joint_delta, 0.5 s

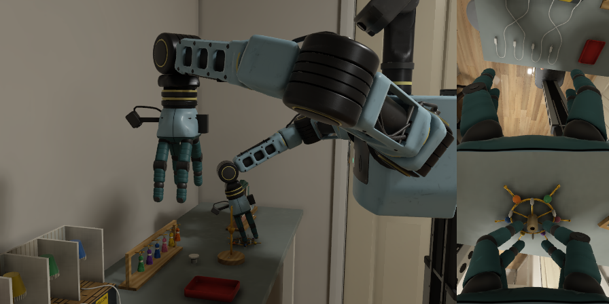R joints 82 67 -111 82 92 -80 93, 396 -447 830, -32 -7 -94, 22 -98 0, 28, tips 19 -22 131, 19 22 131, -19 22 131, -19 -22 131. L joints 123 56 -107 103 -70 97 -45, 453 253 1131, 0 0 -100, 0 -100 0, 112, tips 19 66 131, 19 -66 131, -19 -66 131, -19 66 131. Torso joints 727. Base. Camera 267 1004 1290, 14 -98 -13, -99 -14 1

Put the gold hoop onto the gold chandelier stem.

R500500500502499500502485t500509501i500491500m500491500r500509500 B500500500
